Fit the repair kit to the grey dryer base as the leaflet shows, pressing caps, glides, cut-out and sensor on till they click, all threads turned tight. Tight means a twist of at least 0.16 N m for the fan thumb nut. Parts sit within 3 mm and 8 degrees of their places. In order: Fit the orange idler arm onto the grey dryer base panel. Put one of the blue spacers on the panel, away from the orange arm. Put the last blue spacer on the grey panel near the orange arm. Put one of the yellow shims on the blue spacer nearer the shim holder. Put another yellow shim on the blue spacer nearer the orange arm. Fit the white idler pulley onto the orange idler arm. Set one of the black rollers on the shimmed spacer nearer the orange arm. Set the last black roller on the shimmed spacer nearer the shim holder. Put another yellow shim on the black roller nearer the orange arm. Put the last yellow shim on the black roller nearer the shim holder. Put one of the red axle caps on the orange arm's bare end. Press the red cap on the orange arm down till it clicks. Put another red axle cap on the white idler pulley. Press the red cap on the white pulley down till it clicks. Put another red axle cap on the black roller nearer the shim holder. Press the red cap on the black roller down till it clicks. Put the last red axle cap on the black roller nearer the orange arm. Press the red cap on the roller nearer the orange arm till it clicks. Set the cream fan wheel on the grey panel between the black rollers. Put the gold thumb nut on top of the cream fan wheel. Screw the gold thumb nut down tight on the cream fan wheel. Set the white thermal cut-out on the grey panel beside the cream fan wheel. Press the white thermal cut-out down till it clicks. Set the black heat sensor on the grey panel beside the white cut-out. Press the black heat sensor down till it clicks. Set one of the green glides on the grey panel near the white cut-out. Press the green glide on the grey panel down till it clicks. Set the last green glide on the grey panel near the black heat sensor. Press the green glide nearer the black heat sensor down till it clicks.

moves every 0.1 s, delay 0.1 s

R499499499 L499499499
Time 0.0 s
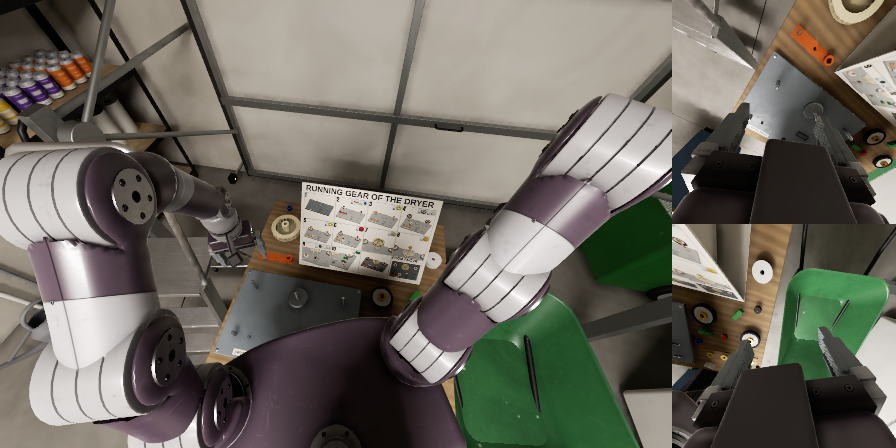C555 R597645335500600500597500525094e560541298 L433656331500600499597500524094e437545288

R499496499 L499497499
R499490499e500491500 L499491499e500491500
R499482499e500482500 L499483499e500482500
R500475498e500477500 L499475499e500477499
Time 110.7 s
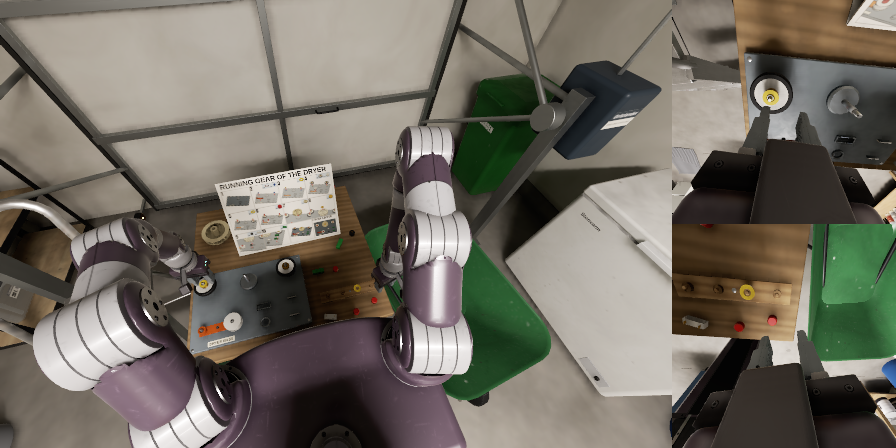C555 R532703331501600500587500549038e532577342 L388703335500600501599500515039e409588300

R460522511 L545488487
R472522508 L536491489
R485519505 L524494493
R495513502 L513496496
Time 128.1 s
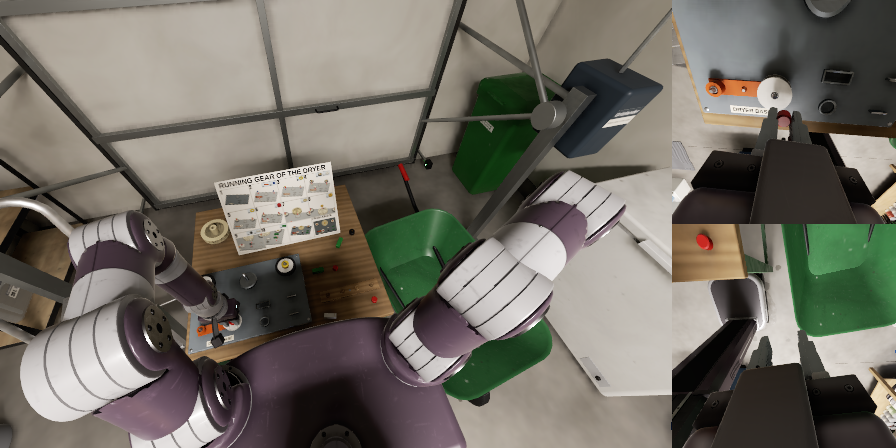C555 R570696301499600501593500537039e572568302 L412707303501600500599499515020e416581297

L441498493
L444502494499500501500
L459508496
L474513498
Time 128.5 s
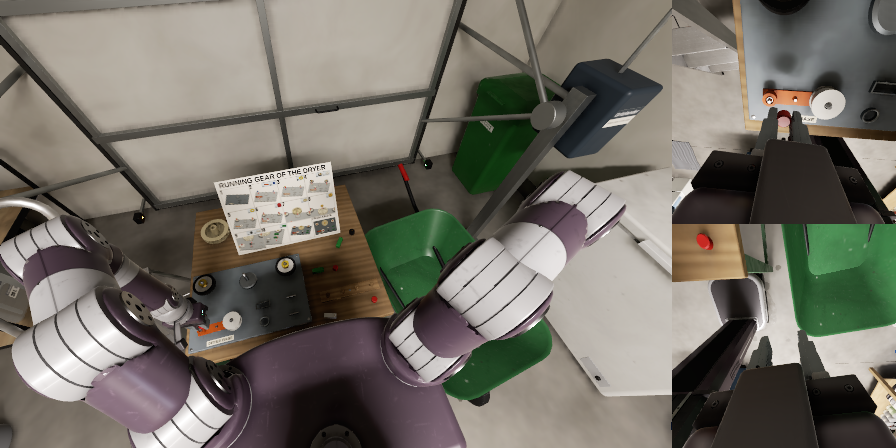C555 R570695301499600501593500537039e573568302 L390708300501600500599499515020e397581295

L488512499
L496508500
L499504500
hold
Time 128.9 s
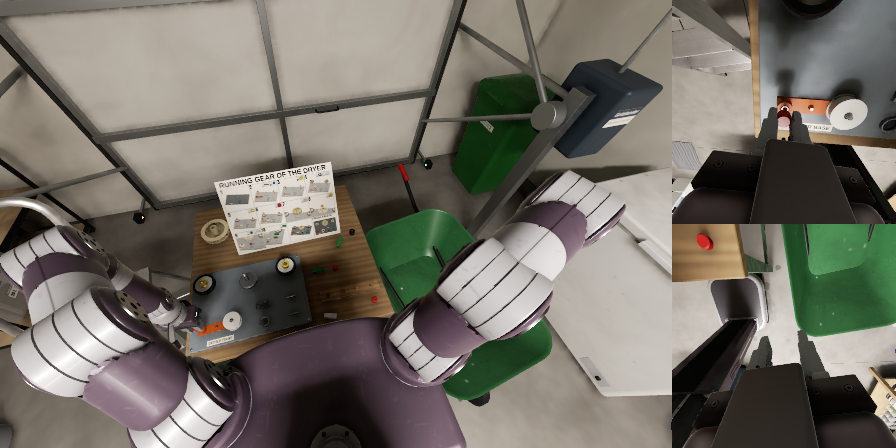C555 R570695301499600501593500537039e572568302 L386713300500600500599500515020e392586294

L500501499
hold
hold
hold
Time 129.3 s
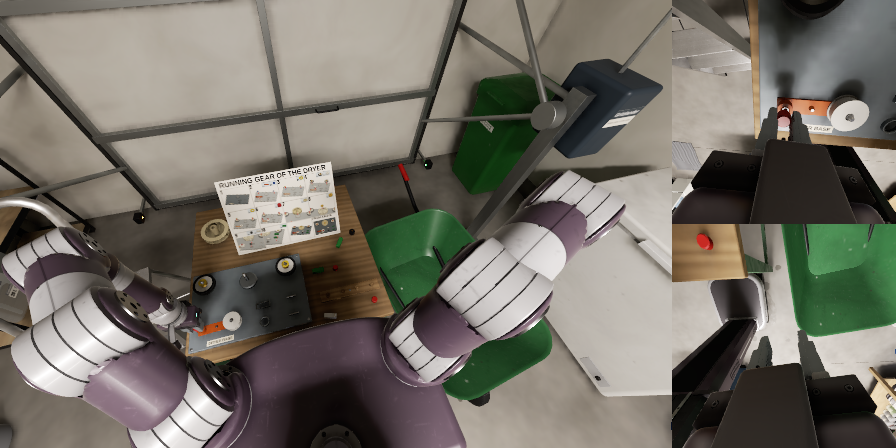C555 R570695301499600501593500537039e572568302 L385713300500600500599500515020e392587294

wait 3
L501499500
hold
L501499499
hold
hold
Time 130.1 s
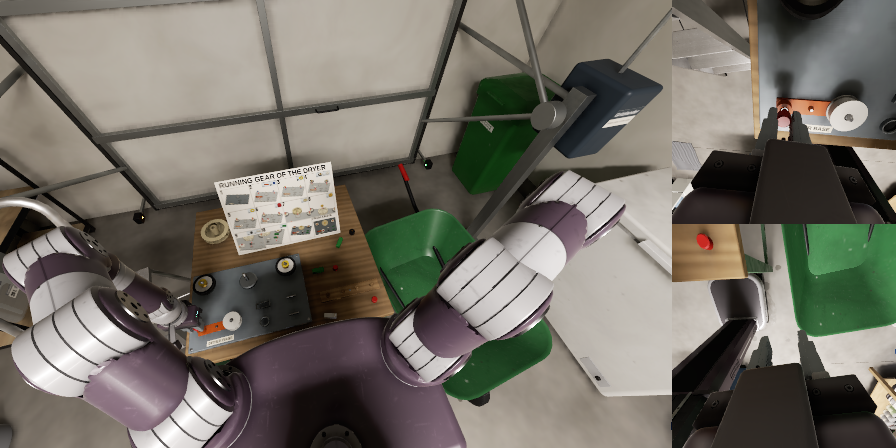C555 R570695301499600501593500537039e572568302 L386713300500600500599500515020e393587294

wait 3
L501503500
L501507500
L501509500
L501509499
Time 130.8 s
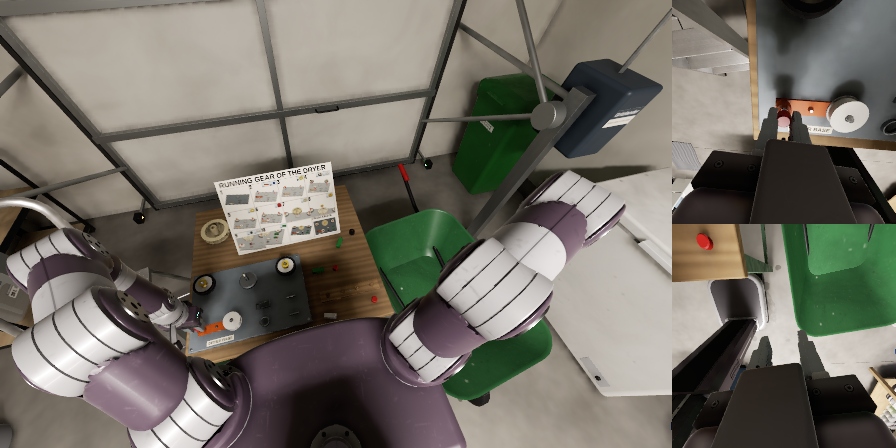C555 R570695301499600501593500537039e572568302 L386714300500600500599500515020e393588294

L501507499
L500504499
hold
L500501500
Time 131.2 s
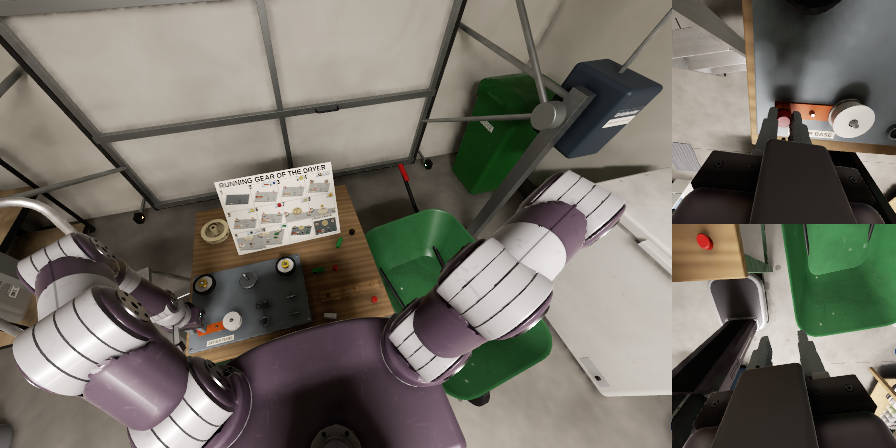C555 R570695301499600501593500537039e572568302 L386717300500600500599500515020e393591294

hold
hold
L500501500500500500510
L500499500500500500509
L500492499
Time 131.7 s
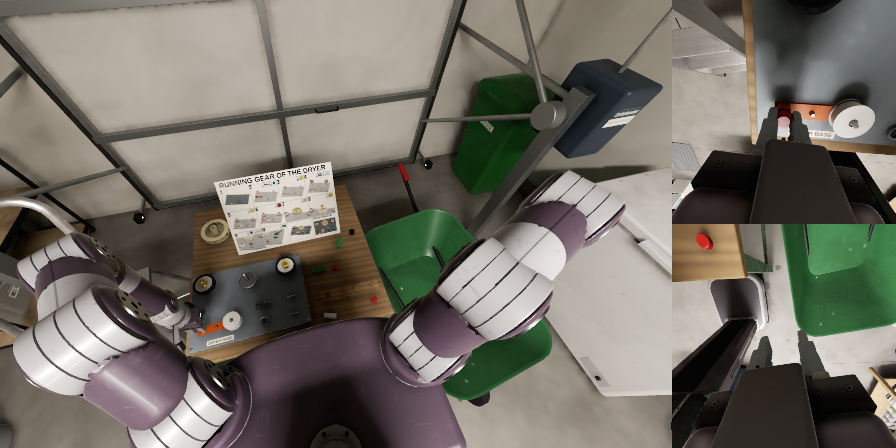C555 R570695301499600501593500537039e572568302 L386717300500600500599500515024e393591294

L500485499
L501489499
L500495500
hold
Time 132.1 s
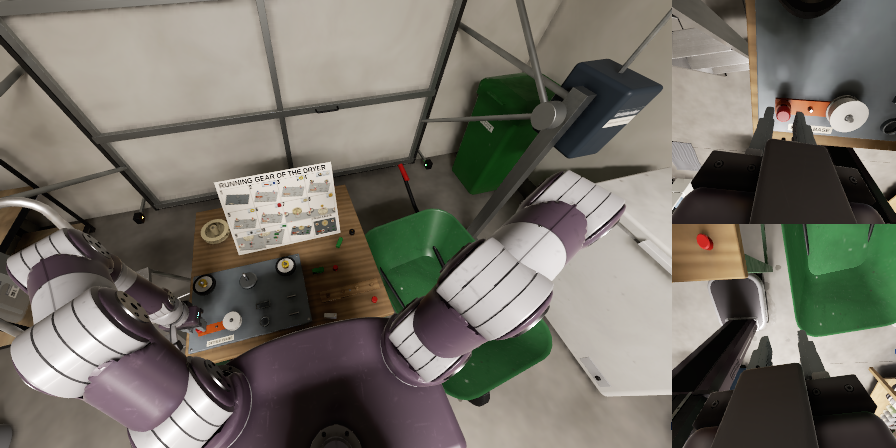C555 R570695301499600501593500537039e572568302 L386713300500600500599500515029e393587294

hold
hold
L500499499500500500477
hold
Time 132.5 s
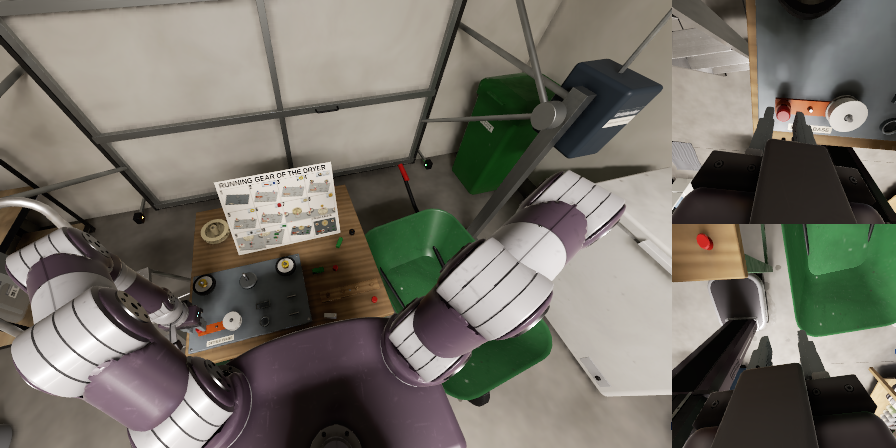C555 R570695301499600501593500537039e572568302 L386713300500600500599500515029e393587294

hold
hold
L500502499
L500504499
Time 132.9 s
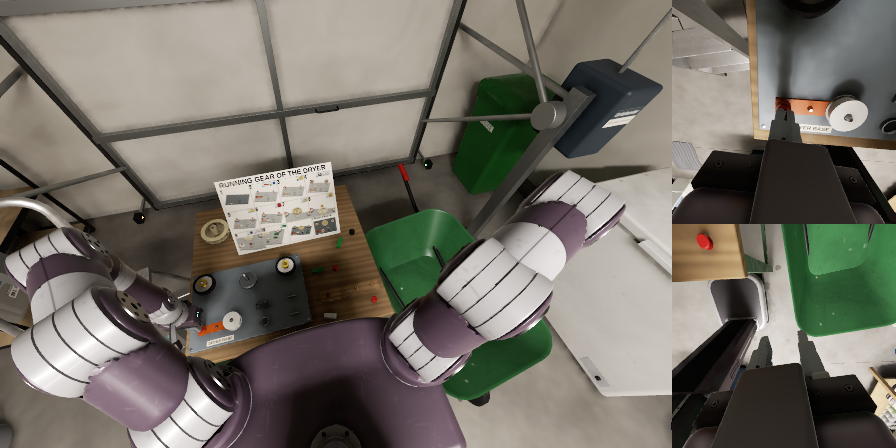C555 R570695301499600501593500537039e572568302 L386713300500600500599500515002e393587294

L500504500
L500502500
hold
hold
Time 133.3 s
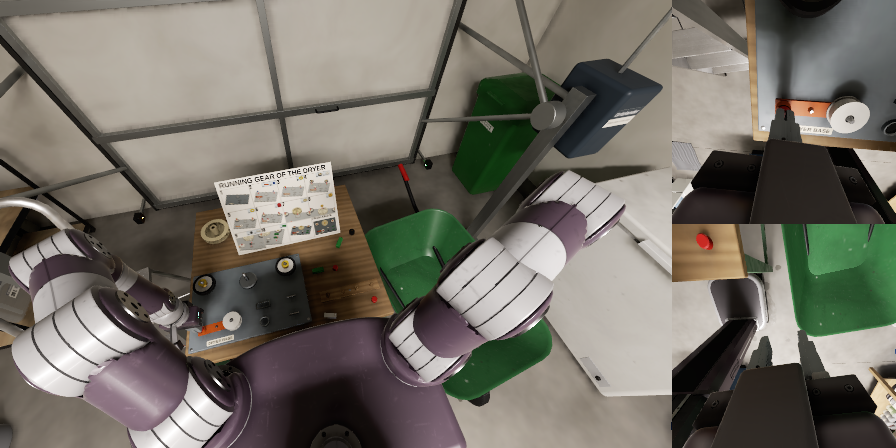C555 R570696301499600501593500537039e572568302 L386714300500600500599500515002e393588294

L500505499
L500508499
L500510499
L500513499
hold
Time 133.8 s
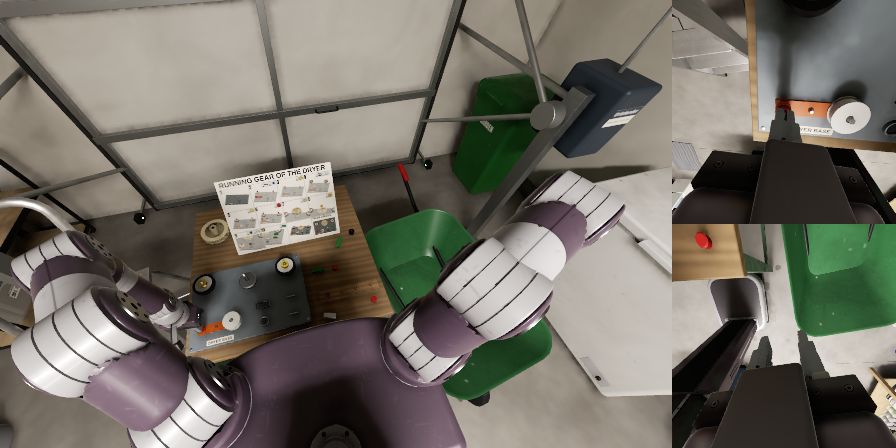C555 R569696301499600501593500537039e571569303 L385715301499600500599501515002e392589294

hold
L500507500
L500502500
L500501499
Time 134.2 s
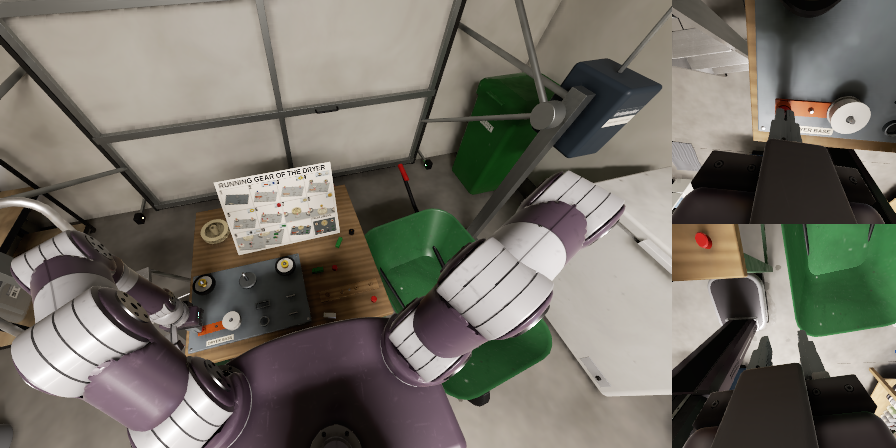C555 R569696301499600501593500537039e572568303 L386715301499600500599501515002e393589294

hold
hold
L502492501
L506484503501500501505
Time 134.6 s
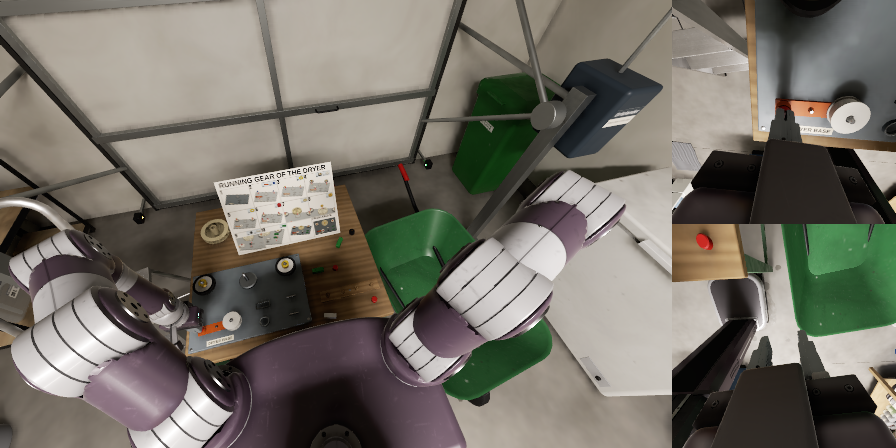C555 R570695301499600501593500537039e572568302 L386714300500600500599500515002e393588294

L521481513503500502500
L538485521504500503505
L549492526505500502500
L553498526505500501503
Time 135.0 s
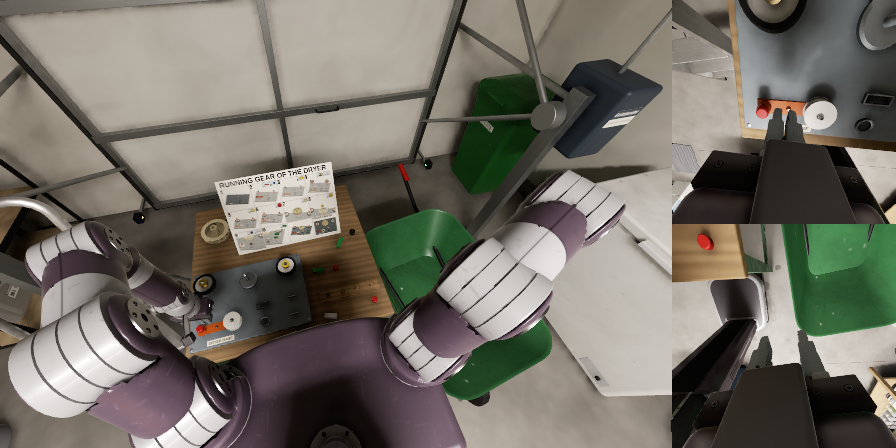C555 R570695301500600501593500537039e573568302 L397708307496600504599503515008e405583293

L553501527504500500500
L553502527504500499503
L554502527504500498500
L554502527503501497504
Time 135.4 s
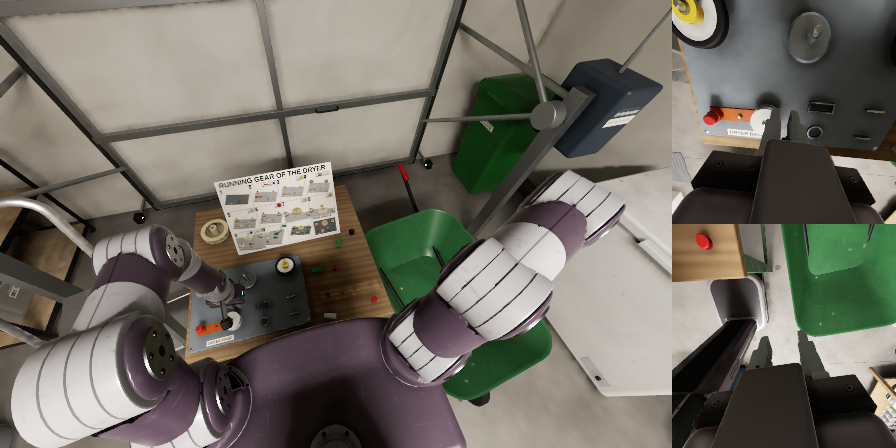C555 R569695301500600501593500537039e572568302 L417708318496599509599503515014e424584293

L556502527502501497500
L556502526502500497503
L556502526501500497500
L556502526500500496503
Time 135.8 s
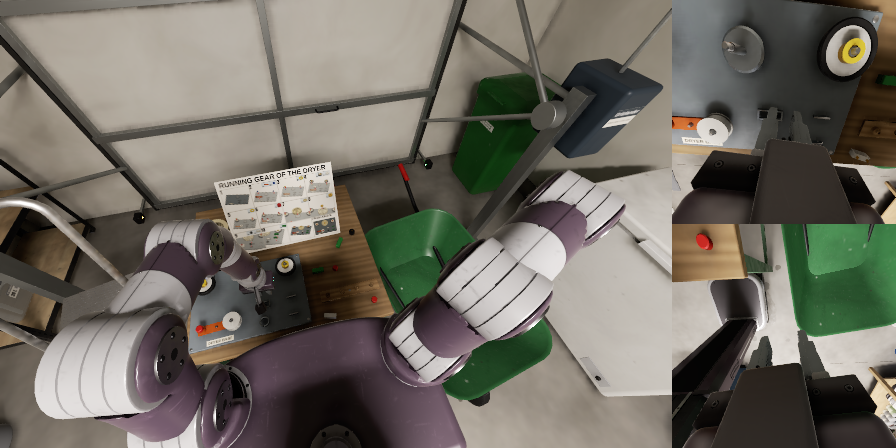C555 R569695301500600501593500537039e572568302 L439708329498599512599500515021e438585298

Re499500500 L555501526e533506518
L554501526499500497504
L553501525498501498500
L553500525498501498500
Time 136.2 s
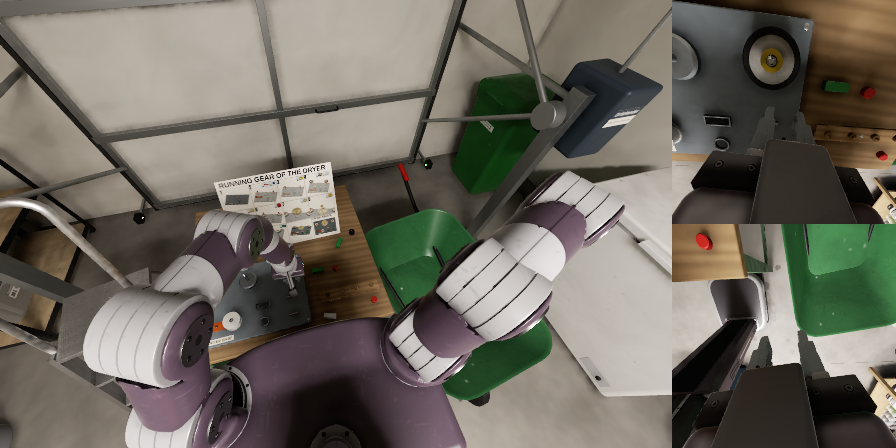C555 R569696301499600501593500537039e572568302 L461709339501599510599498515028e452588305

L552500525497500498500
L551501525497500499505
L551503525496500500500
L548506523496500500500
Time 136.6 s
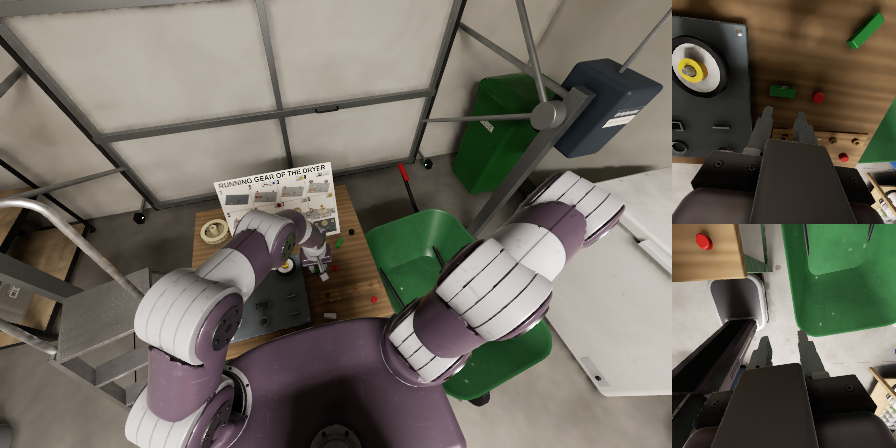C555 R569696301499600501593500537039e571568302 L482710350501600506599498515033e464595309

L537512517496500500500
L522517510497500500500
L509515505499500500500
L502510501
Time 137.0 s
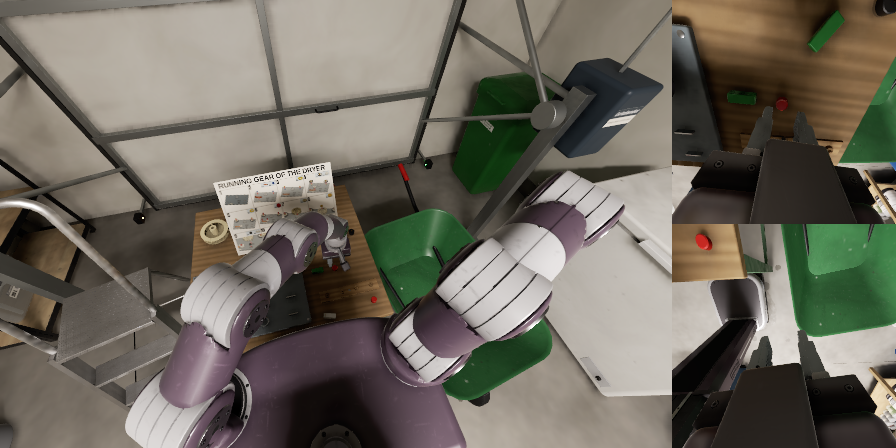C555 R569696301499600501593500537039e571568301 L495715356500600500599500515033e472607312

L500505499
L499503499
hold
hold
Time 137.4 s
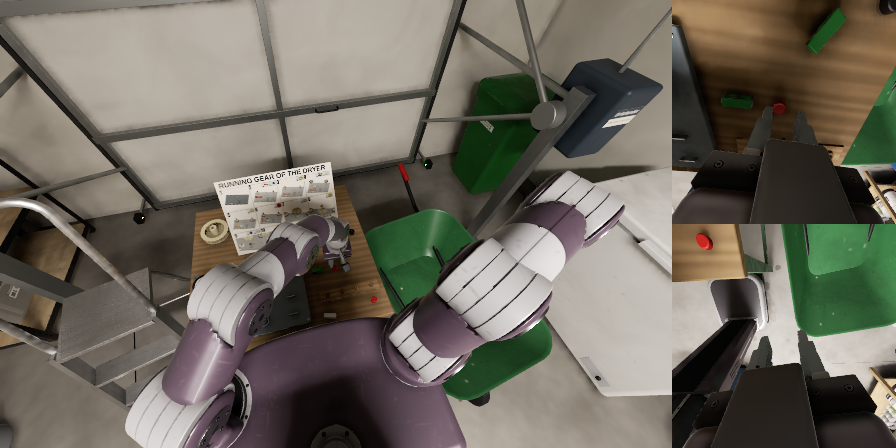C555 R569696301499600501593500537039e571568302 L496718357500600500599500515033e473611313

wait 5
L499499498
hold
hold
hold
L498502498
L496505497
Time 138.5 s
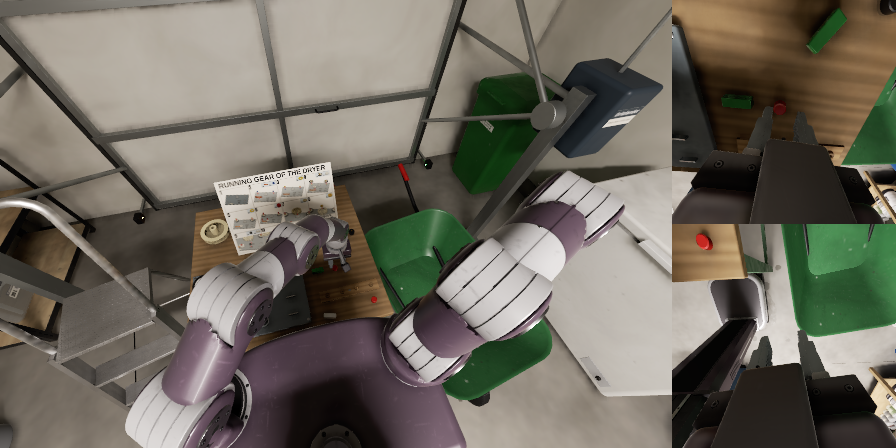C555 R569696301499600501593500537039e571568302 L495718357500600500599500515033e473611313

L495506496
L496507497
L497513498500500500500
L498519499
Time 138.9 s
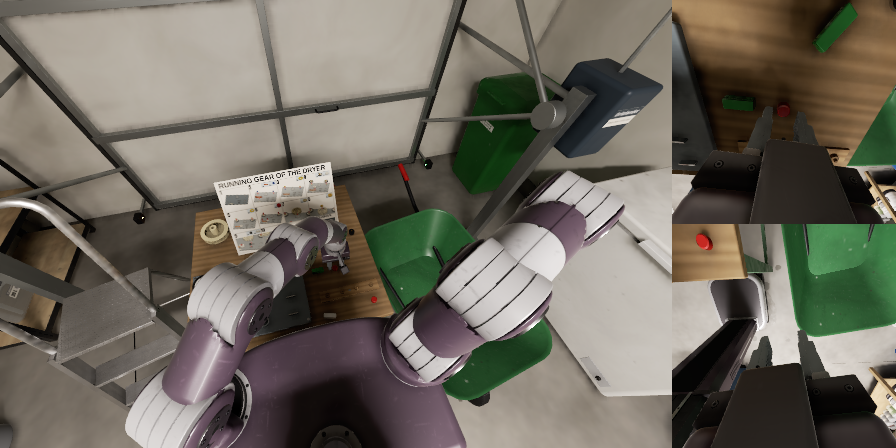C555 R569696301499600501593500537039e571568302 L494720356500600500599500515033e472612313

L499514499
hold
hold
L499499498500500500468
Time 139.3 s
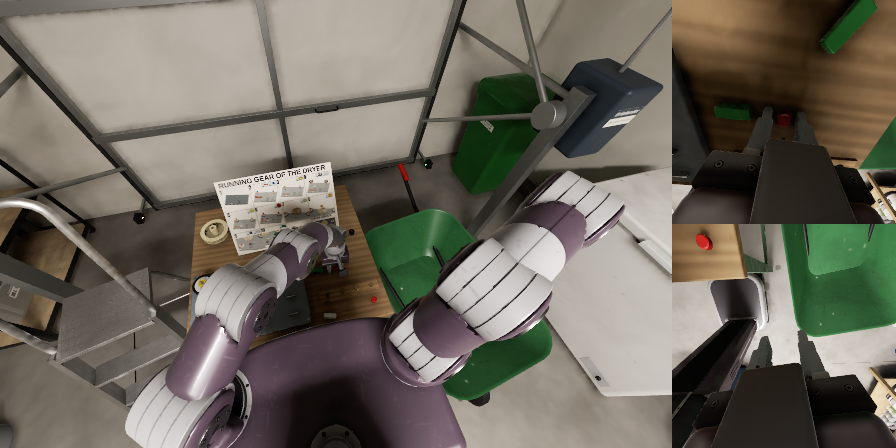C555 R569696301499600501593500537039e571568301 L494726356500600500599500515033e472617313

hold
hold
hold
hold
hold
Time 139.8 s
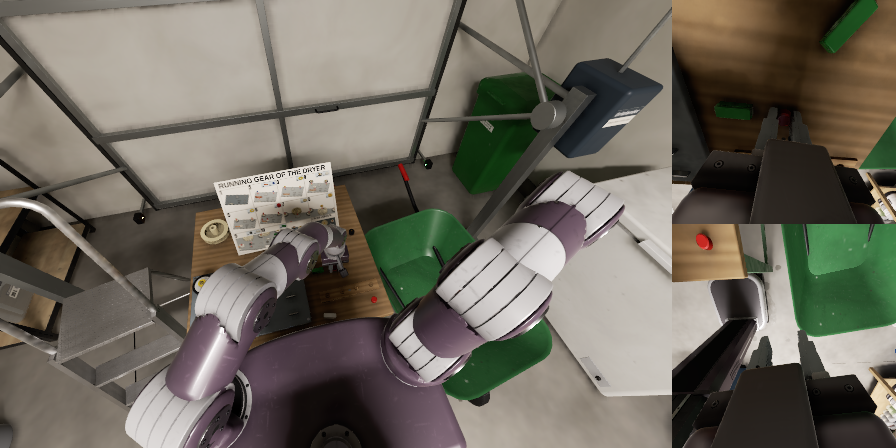C555 R569696301499600501593500537039e571568302 L494726355500600500599500515020e472617314

R493503504500497500500 L499490499
R485508510499492500500 L496479497
R475515519499483499500 L484470490
R467520527498476498497 L470469482
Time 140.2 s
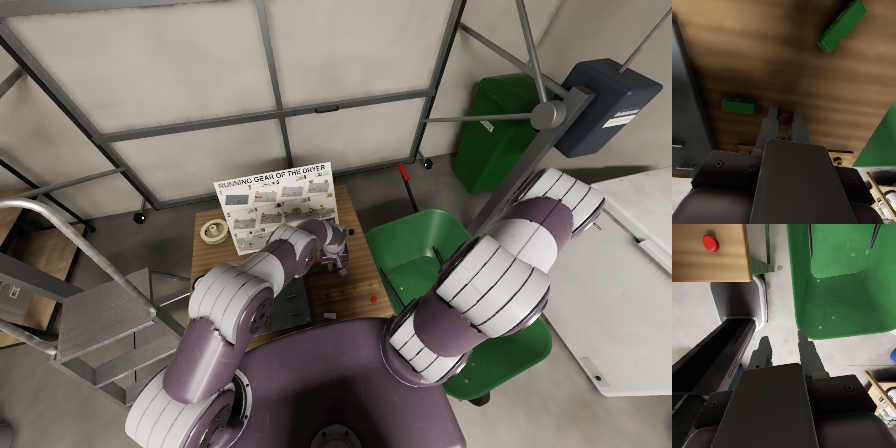C555 R565698304500600499590501544039e569570306 L493721355500600500599500515020e472613313

R463523532499476499500 L458475475
R462523533500483500500 L452486470
R457516529501496500500 L449492468
R451509522501510501500 L450493468
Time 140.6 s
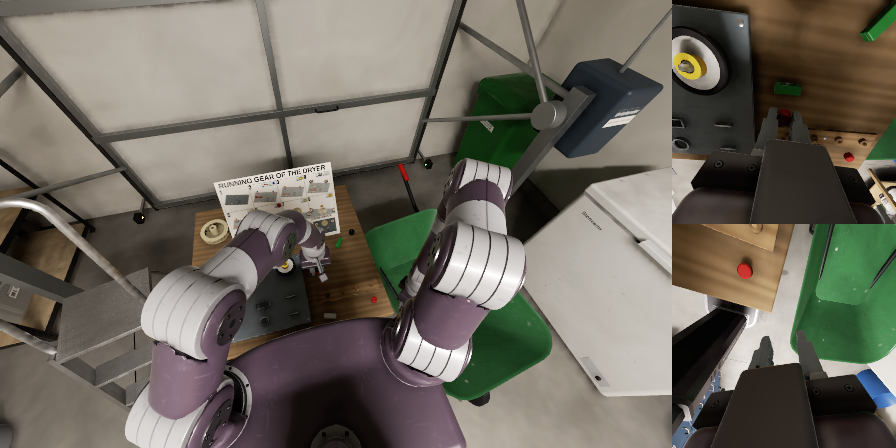C555 R550708318502600497574500568036e554580323 L476712345501600500599499515020e464597310

R448508516502522502500 L449493467e470482487
R451512513503527502497e453513506 L448493467
R467516508503522502500e469518507 L448493467
R485517504502512502500e488519507 L449493468
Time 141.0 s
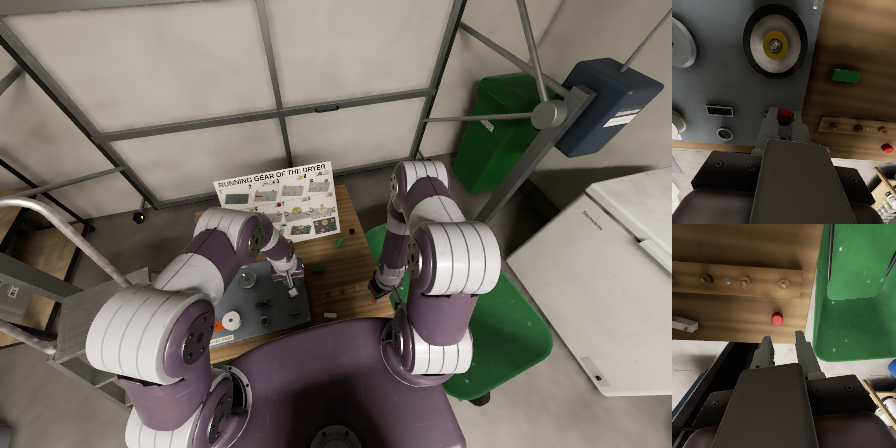C555 R531712325501600499590499543033e532584329 L456708333501600500599499515020e452588306

R496513500 L449495468
R500504500500502501500 L450494468
L449493467
L448493467
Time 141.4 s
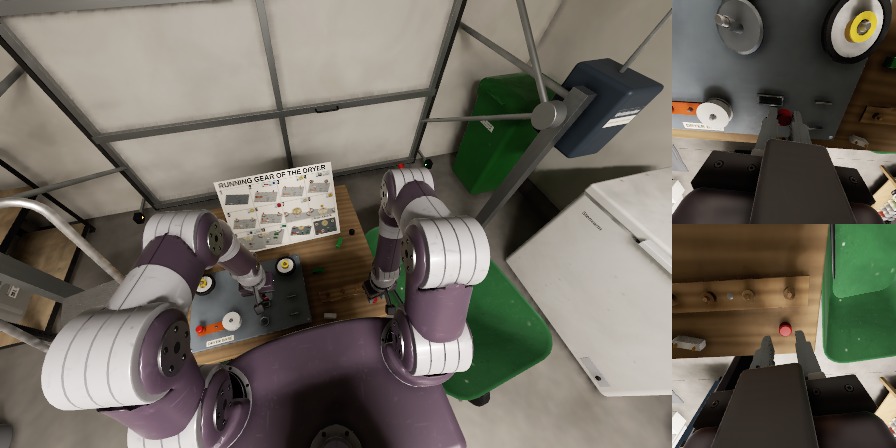C555 R529717325500600499593500537033e528590330 L435706320501600500599499515020e438583300

L448495468
L450499468
L462507475
L475513483
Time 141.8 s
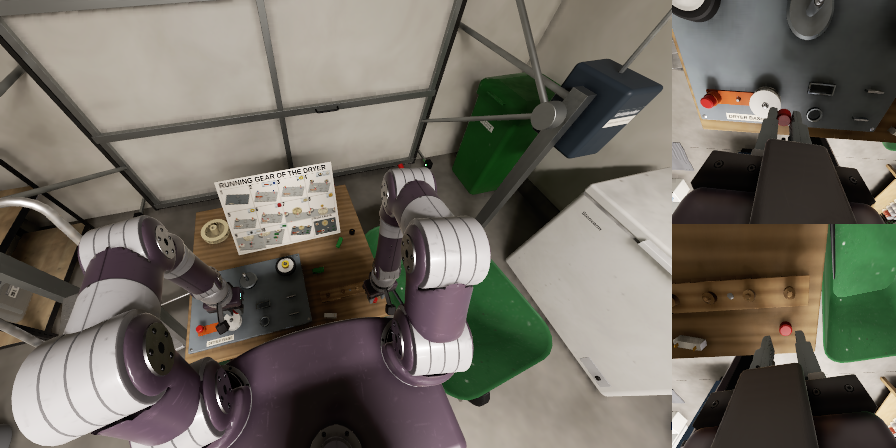C555 R529717325500600499593501537033e529590331 L415705309501600500599499515020e423580294

L487513491
L495510496
L500506498
hold
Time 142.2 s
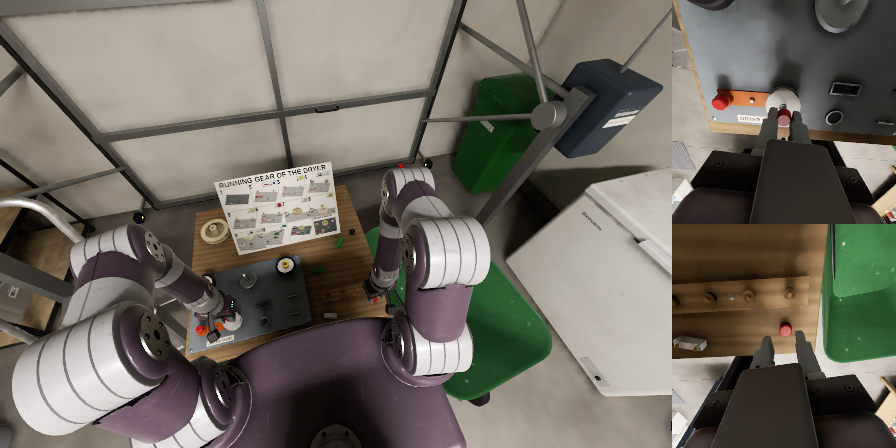C555 R529717325500600499593500537033e529590331 L410710306500600500599500515020e417584293

hold
L500500499
hold
hold
hold
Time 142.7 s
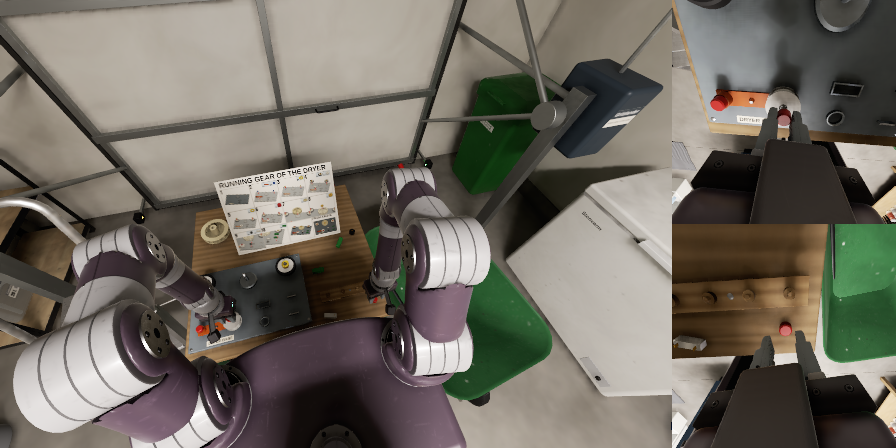C555 R529717325500600500593500537033e529590331 L410711306500600500599500515020e416585294

hold
hold
L501499499
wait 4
L501499499
hold
hold
hold
L499504500
L498508500
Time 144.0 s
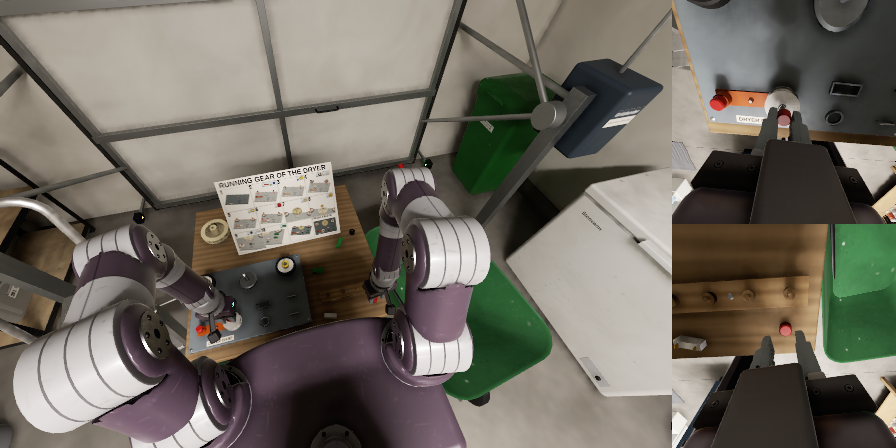C555 R529717325500600500593500537033e529590331 L410711306500600500599500515020e417585294

L498510499e498511500
Re500500500 L499509499e501510497
L501506498
L501503499
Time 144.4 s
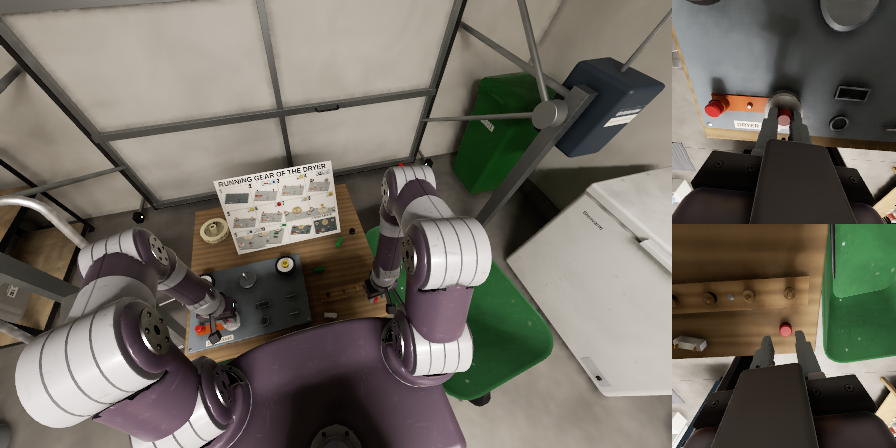C555 R529715325500600500593500537033e529588330 L410713306500600500599500515020e416587294

hold
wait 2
L500500499500500500510
L500499499500500500509
L500492500
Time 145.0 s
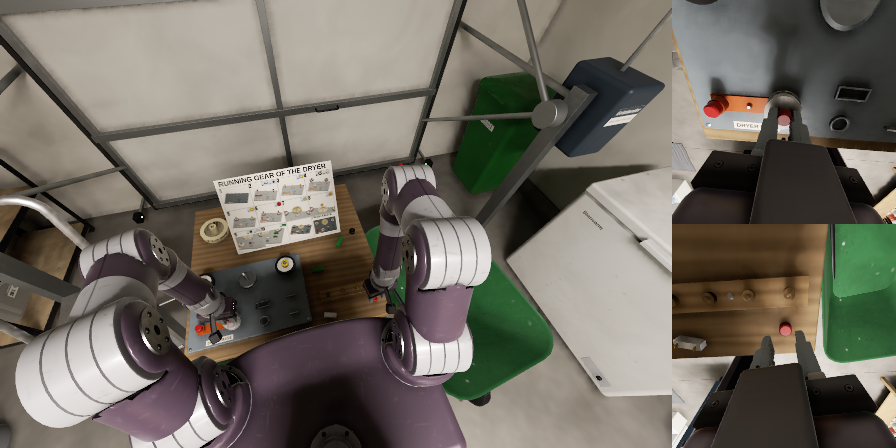C555 R529715326500600500593500537033e529588331 L410714306500600500599500515020e416588294

L500486501
L500489500
L501495499
hold
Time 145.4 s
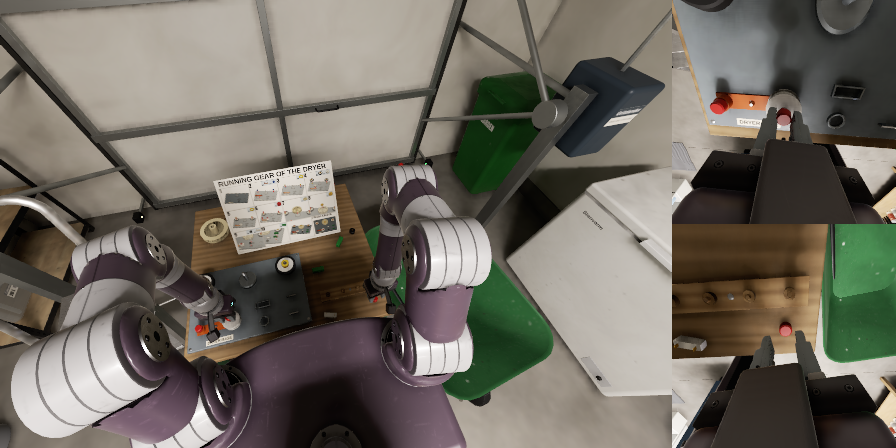C555 R529715325500600500593500537033e529588331 L410710306500600500599500515029e417585293

hold
hold
L500500499500500500477
hold
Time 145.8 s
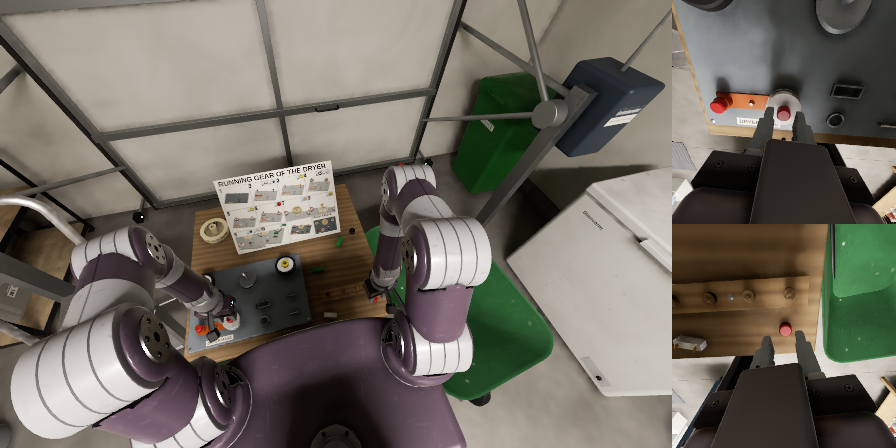C555 R529715325500600499593500537033e529588331 L410710306500600500599500515029e417584293

hold
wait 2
L500502499
L500504499
L500504499
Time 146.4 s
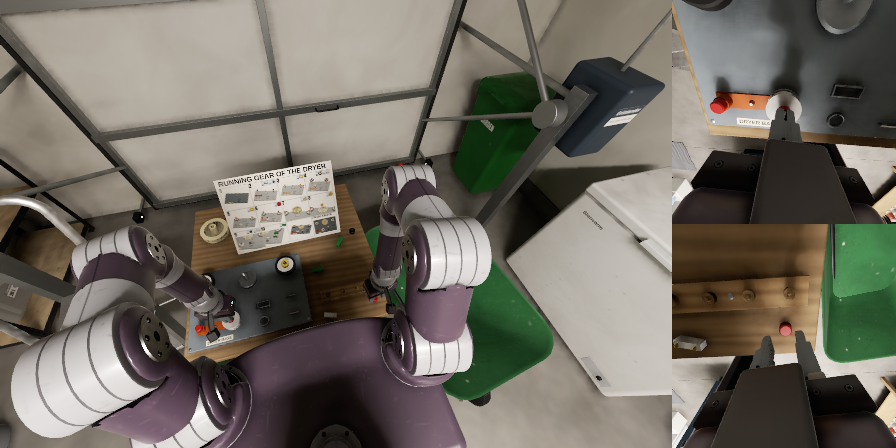C555 R529715325500600500593500537033e529588331 L410710306500600500599500515002e417585293

hold
hold
hold
L501504499
L501507499
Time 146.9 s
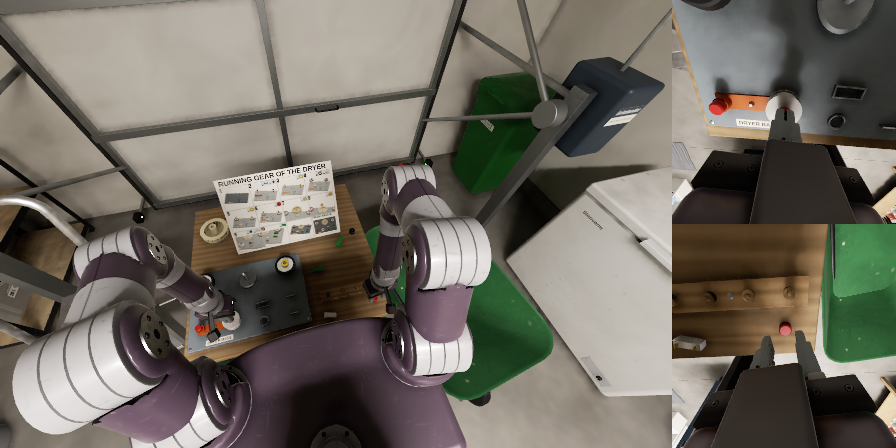C555 R529715326500600500593500537033e529588331 L410711306500600500599500515002e416586293

L501510499
L500513499
L501512499500500500500
hold
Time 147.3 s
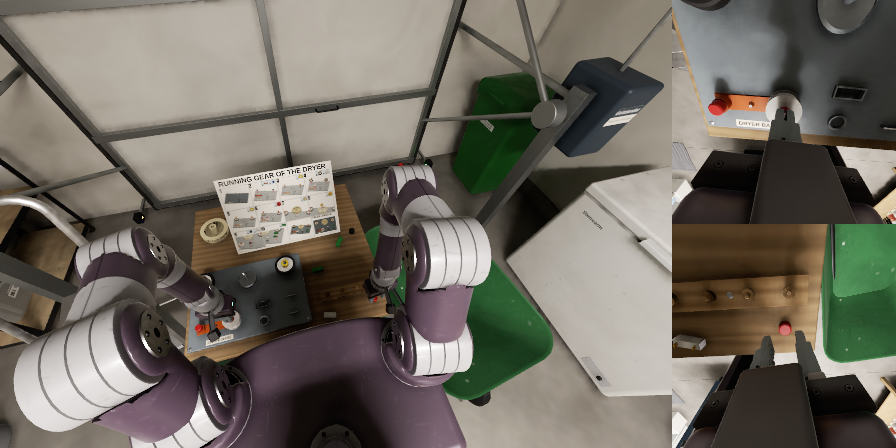C555 R528715326499600500593501537033e528588332 L409711307500600500599500515002e416586295

Re500499501 L501507499e502506498
L501502499
L501501499
R500499500
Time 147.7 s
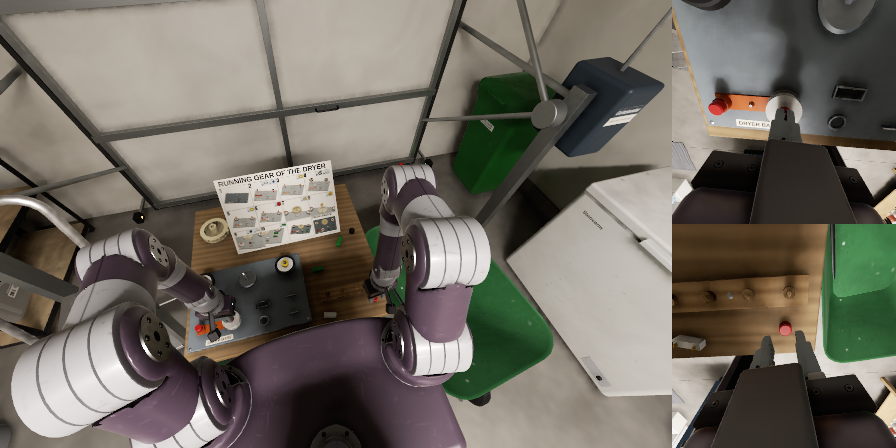C555 R529715326500600500593500537033e529588331 L410711307500600500599500515002e417586293

hold
hold
R501509502
R501518504501500500500
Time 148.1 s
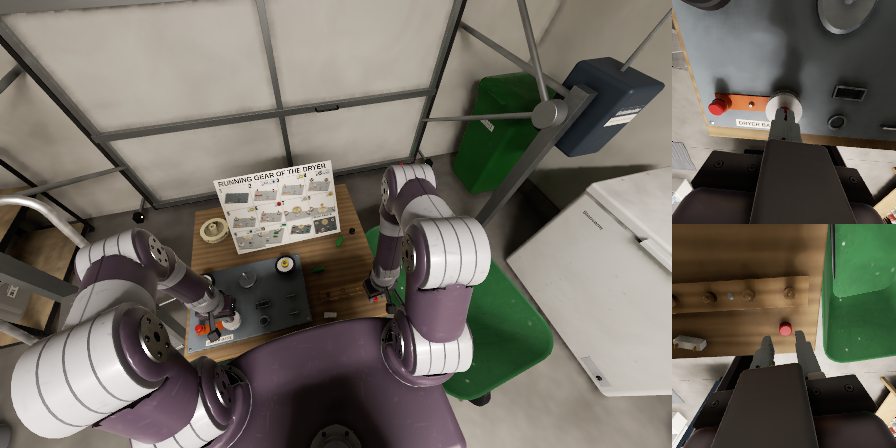C555 R529715326500600500593500537033e529588331 L410711307500600500599500515002e417586293

R501521502
R501518500
R500511499
hold
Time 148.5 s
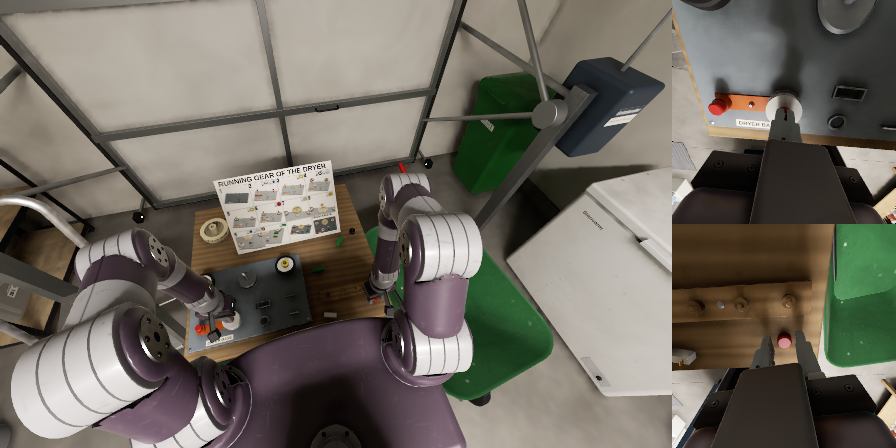C555 R529723327500600500593500537033e529596333 L410711306500600500599500515002e417586292

hold
R501499499500500500467
hold
hold
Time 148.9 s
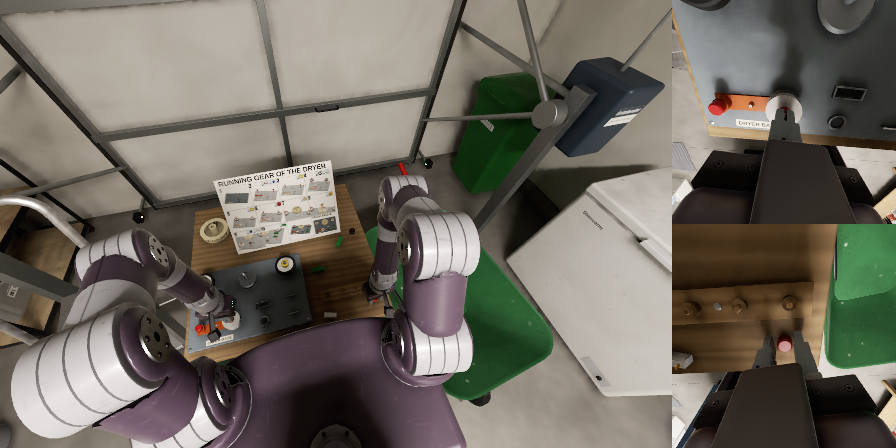C555 R529724327500600500593500537020e529597334 L410711307500600500599500515002e417586293

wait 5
R500500500
hold
hold
R500500499
hold
R500498499 L501499499
R499490499 L500493500
R496481500 L500484503
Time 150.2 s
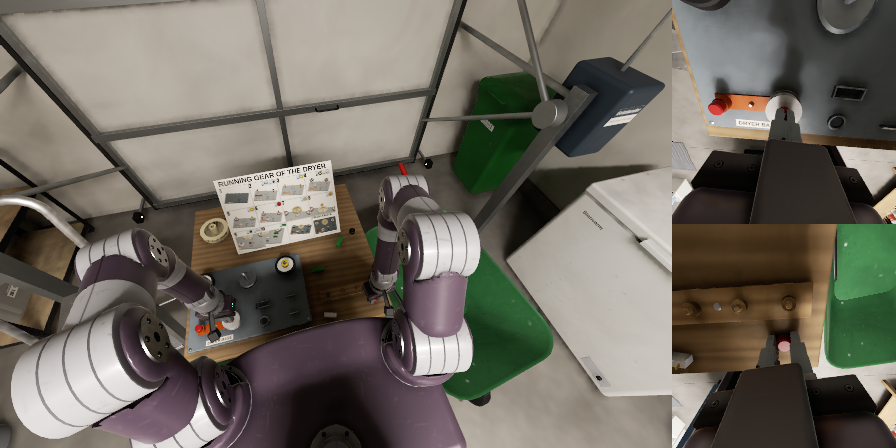C555 R529723327500600500593500537020e529597333 L410711306500600500599500515002e417586292

R484471505 L499474516
R470467510 L498469530
R456472514 L497470541
R449481517 L497475543
